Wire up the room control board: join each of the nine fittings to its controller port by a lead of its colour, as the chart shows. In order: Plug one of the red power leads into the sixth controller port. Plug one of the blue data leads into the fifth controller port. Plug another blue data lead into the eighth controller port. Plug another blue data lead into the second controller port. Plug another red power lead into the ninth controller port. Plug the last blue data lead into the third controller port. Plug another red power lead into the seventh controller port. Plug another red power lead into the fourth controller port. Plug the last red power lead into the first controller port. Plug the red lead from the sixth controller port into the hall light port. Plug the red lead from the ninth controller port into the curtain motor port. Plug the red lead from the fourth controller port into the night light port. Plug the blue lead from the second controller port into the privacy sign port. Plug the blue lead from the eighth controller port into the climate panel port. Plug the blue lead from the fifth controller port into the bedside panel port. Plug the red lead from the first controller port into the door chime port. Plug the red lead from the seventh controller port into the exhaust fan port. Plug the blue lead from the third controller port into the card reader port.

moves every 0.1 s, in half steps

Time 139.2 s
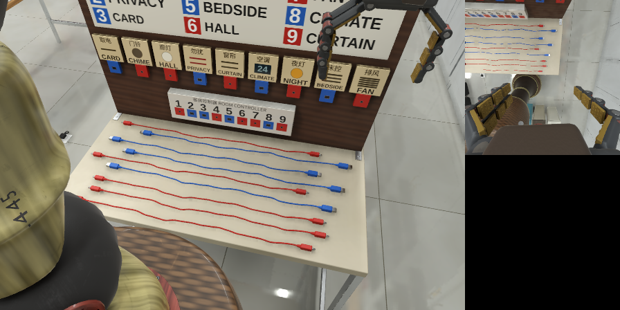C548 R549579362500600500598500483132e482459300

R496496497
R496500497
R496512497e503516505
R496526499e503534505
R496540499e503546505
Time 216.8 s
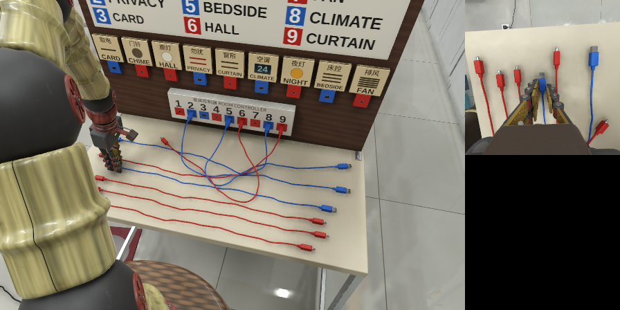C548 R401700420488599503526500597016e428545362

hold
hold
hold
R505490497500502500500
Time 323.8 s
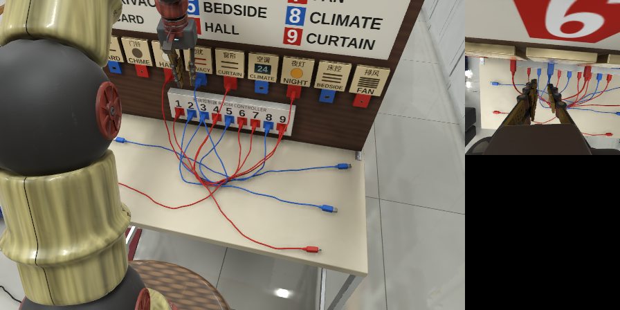C548 R459640450502599513600500491023e458518351

R436500464498464502500
R432512475498462500500
R428520483500462500500
R425524486500462502500
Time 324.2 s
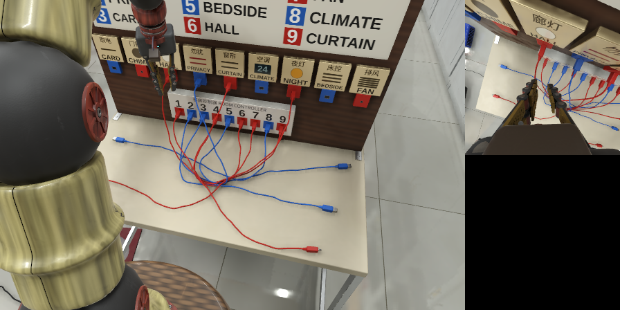C548 R445643445498599512598499519023e452516349

R425524488500464502500
R425524488500464500500
R425524486500462500500
R425524488500462502500
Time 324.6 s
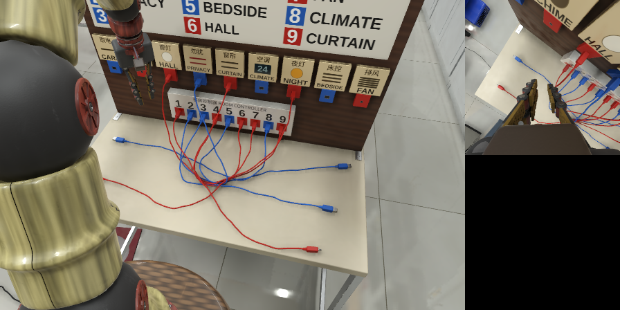C548 R430648443496599511591499541023e445519350

R427526489500462502500
R428528491502464502500
R435534497502464502500
R444542503500462502500
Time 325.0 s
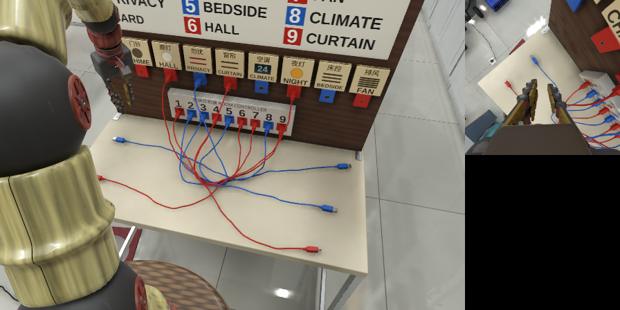C548 R413656441492599509574500567023e438524353

R455550511500462502500
R463558519502464502500
R473564523502464500500
R476568526502462500500
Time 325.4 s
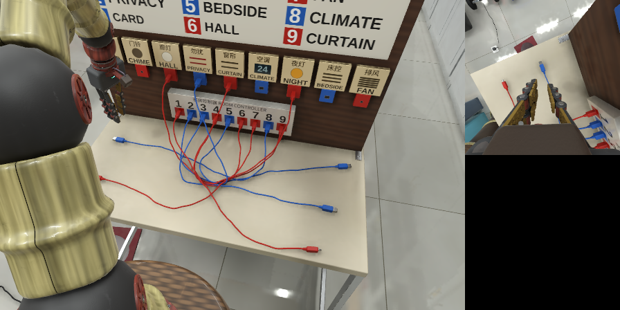C548 R404669445490599506553500585023e433535361

R479570524502464502500
R479570522502470502500
R484566517502476500500
R490560510502482500500
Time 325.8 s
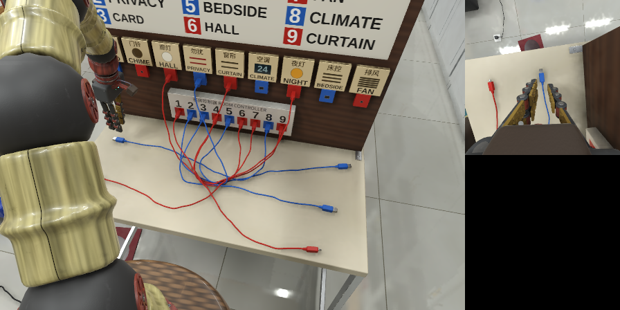C548 R399684451489599503532501595023e430549369

R497548504502490500500
R500532500
R502514498
R503504496
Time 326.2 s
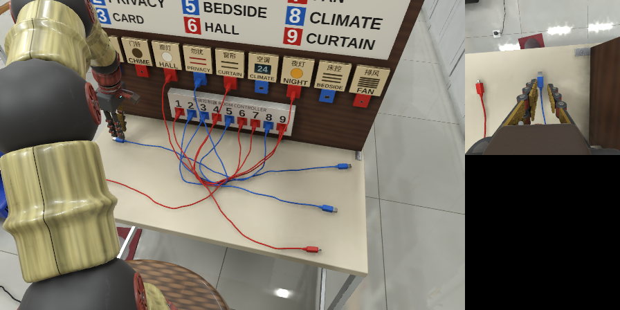C548 R399693452489599503528500596023e429556372

hold
hold
R501500496
R501506494
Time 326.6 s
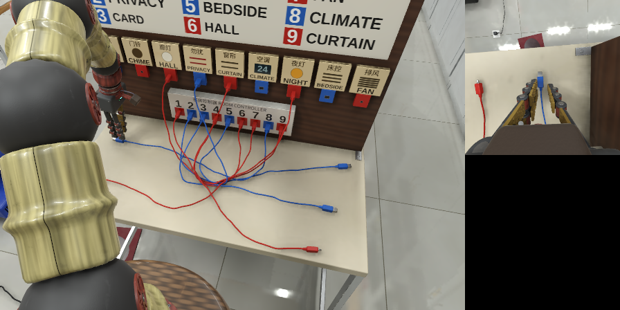C548 R399693451489599503528500596023e429556372

R502514492
R502518492
R499520494
R501518496
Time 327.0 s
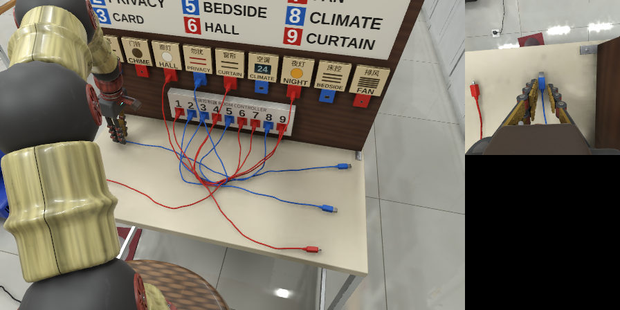C548 R398698450489599503528500596023e429558373

R501514496
R503506496502500502500
R500500498
R502496498
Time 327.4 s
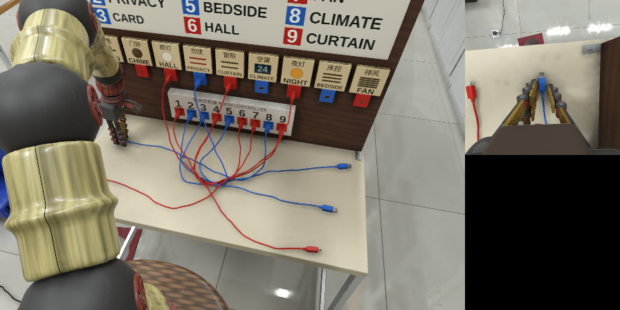C548 R399700450488599504528500596023e429560373

hold
R502496498500500500477
hold
hold
hold
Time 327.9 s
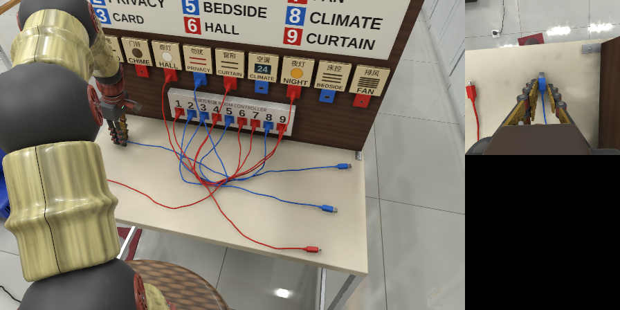C548 R399700450488599503528500596023e429560373

hold
hold
hold
hold
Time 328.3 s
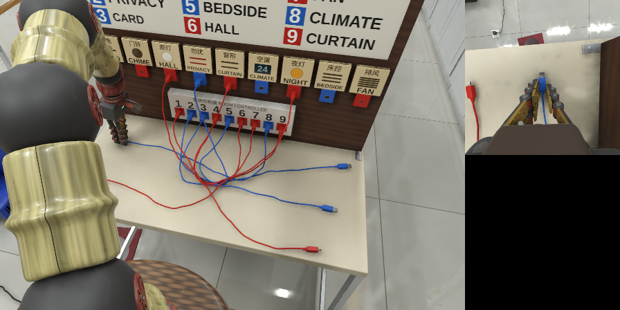C548 R399700450488599504528500596015e429560373

hold
hold
R503488496
R508478493500502500500
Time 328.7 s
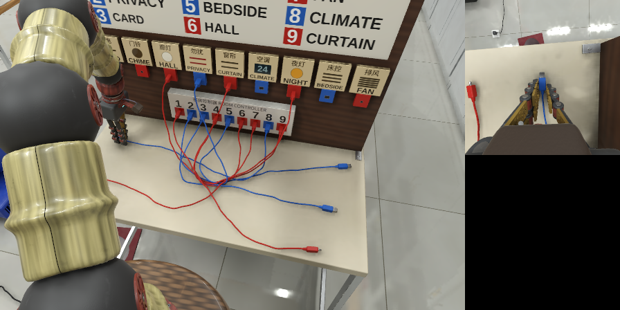C548 R399699450488599504528500596015e429560373

R515460489500506500500
R523446478500512500500
R533428470500518500500
R543420462498524500500
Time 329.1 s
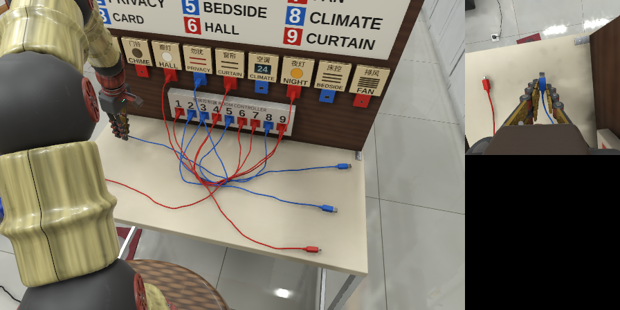C548 R404687446488599506538499593015e432549368

R548414459498528500500
R552416456498532500500
R559422455498532500500
R566430457498532500500
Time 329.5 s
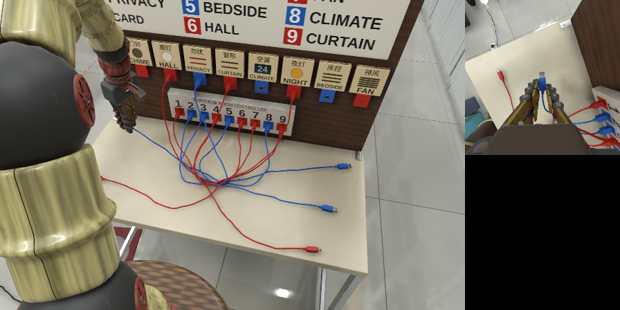C548 R416671437489599508558499582015e438531358

R579442457498532500500
R586452459498534500500
R592462460498534500500
R597466459498532500500
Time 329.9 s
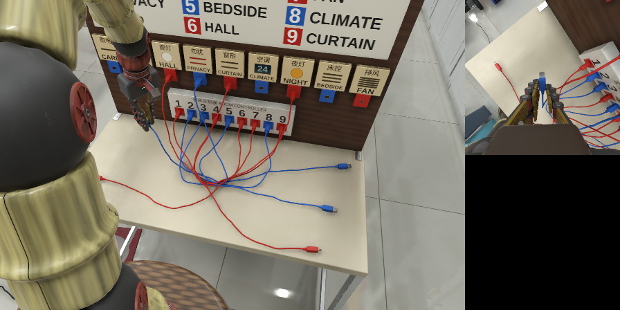C548 R434662429491599511576500565015e447520348

R598468459498532500500
R600466460498532498500
R598466459498534498500
R598466459498534500500
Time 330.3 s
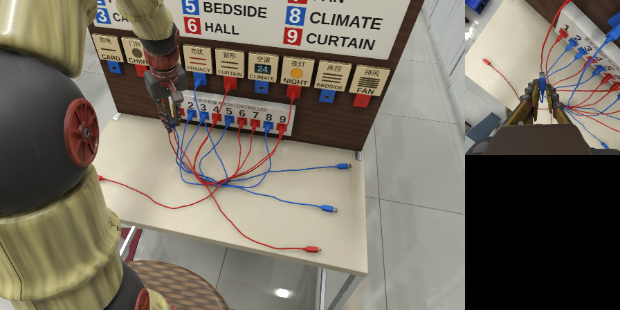C548 R454655420494599512589500546015e457512340

R598466459498532500500
R600466460498532498500
R600468464498534498500
R598470470498534500500
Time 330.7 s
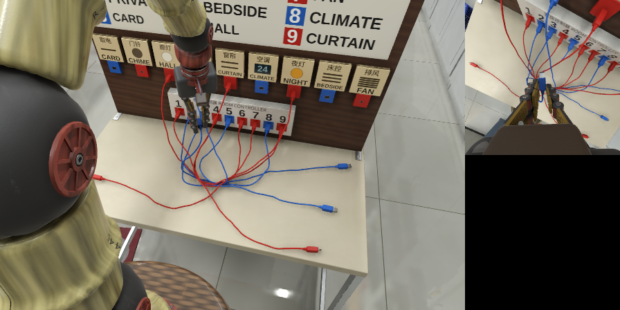C548 R472650413496599513597500526015e465507331

R597476488498532500500
R592482509498532498500
R591490535498532498500
R587496553498534498500
